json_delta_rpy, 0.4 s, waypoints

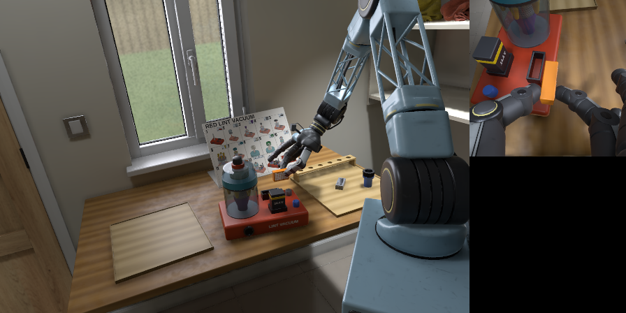R 477 -404 147, 49 52 -69, 68 -73 -7, 15, tips 0 -20 175, 30 94 176, 0 18 178, -30 106 172. Base. Camera 119 649 699, 44 -80 -40, -89 -44 -10

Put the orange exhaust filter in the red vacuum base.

{"arm": {"position": {"x": 15.1, "y": 49.3, "z": -7.7}, "rotation": {"roll": 0.0, "pitch": 0.0, "yaw": 0.1}, "grip": 0.00, "thumb": {"thumb_x": 0.0, "thumb_y": 10.2, "thumb_z": -4.0}, "index": {"index_x": 0.0, "index_y": 0.5, "index_z": 0.0}, "middle": {"middle_x": 0.0, "middle_y": -17.2, "middle_z": -6.8}, "ring": {"ring_x": 0.0, "ring_y": 3.1, "ring_z": -2.1}}, "base": {"forward": 0.3, "left": 0.0, "turn_left": 0.1}}
